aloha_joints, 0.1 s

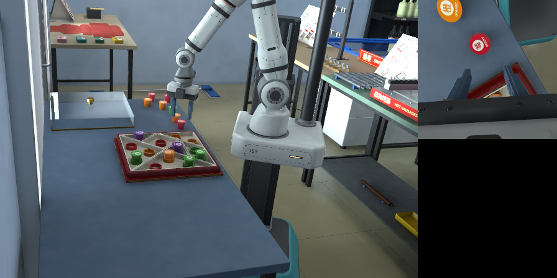R joints 82 10 137 1 33 101, 106 -334 856, 0 1 -100, 7 100 1, 54. Torso joints 415. Base. Camera 1694 -30 1478, -91 -11 -40, -16 98 9
[1.438, 0.179, 2.400, 0.009, 0.568, 1.770, 0.49, 0.415, 0.000, 0.000, 0.000]

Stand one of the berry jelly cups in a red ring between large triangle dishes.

[1.528, 0.196, 2.396, -0.009, 0.553, 1.695, 0.49, 0.415, 0.000, 0.000, 0.001]
